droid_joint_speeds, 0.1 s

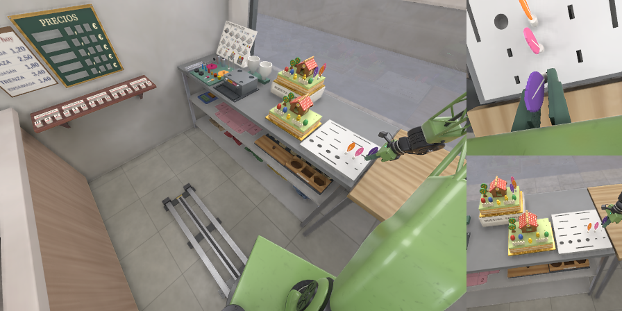R joints 17 46 112 52 31 -133, 809 -122 45, 14 38 -91, 93 -36 0, 11. Torso joints 664. Camera 7 230 760, 54 29 -79, 47 -88 0

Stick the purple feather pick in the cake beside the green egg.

[-0.02, -0.18, -0.06, -0.28, 0.16, 0.36, 0.92, -0.002]
